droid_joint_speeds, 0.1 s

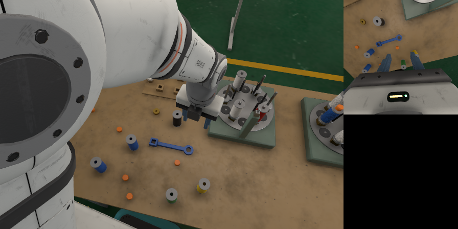R joints 14 19 119 -1 41 -9, 489 -108 1073, 1 -1 -100, -7 -100 1, 54. Torso joints 611. Base. Camera 190 -148 1605, 47 19 -86, 36 -93 -1

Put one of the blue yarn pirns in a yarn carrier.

[-0.48, -0.26, 0.55, 0.05, -0.28, 0.67, 0.51, 0.000, 0.000, 0.000, 0.00]
